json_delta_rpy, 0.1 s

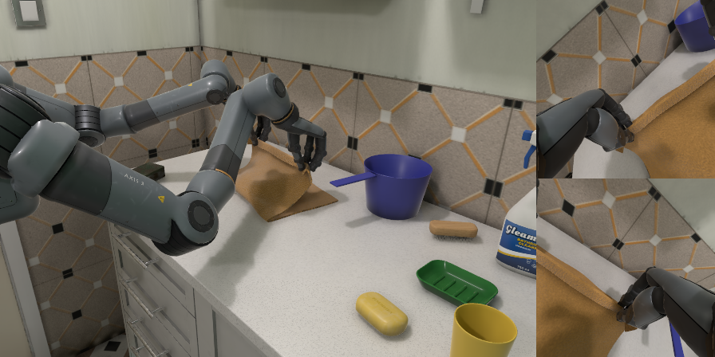R 704 -157 1017, 7 -2 -100, 98 -18 8, 1, tips 16 35 125, 24 52 125, 6 53 126, -13 47 121. L 737 66 1011, 7 -2 -100, -98 18 -7, 1, tips 16 -36 124, 24 -53 124, 6 -54 125, -13 -48 121. Camera 8 -839 1398, 59 70 -40, 76 -64 0

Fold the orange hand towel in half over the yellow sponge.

{"right": {"position": {"x": 6.6, "y": -1.5, "z": -15.3}, "grip": 0.00}, "left": {"position": {"x": 6.9, "y": -0.8, "z": -14.8}, "grip": 0.00}}
